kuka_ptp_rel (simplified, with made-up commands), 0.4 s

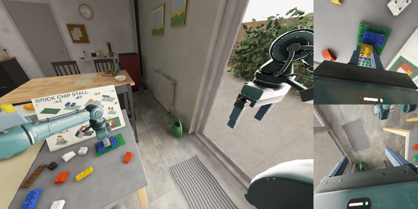R joints 30 111 -7 126 -60 98 -149, 274 -382 315, 0 0 -100, 0 100 0, 110. L joints 83 21 -100 66 89 -76 -29, 562 129 48, 0 -1 -100, 96 28 0, 30. Torso joints 371. Base. Camera 114 -27 540, 80 -25 -54, -30 -95 0

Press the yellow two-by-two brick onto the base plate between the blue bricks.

R: PTP_REL {A1 0.04, A2 -0.01, A3 -0.06, A4 0.00, A5 -0.02, A6 0.00, A7 -0.01}
L: PTP_REL {A1 -0.97, A2 -0.35, A3 -0.13, A4 -0.79, A5 -0.49, A6 0.78, A7 -0.28}
L: GRIP(19.4)
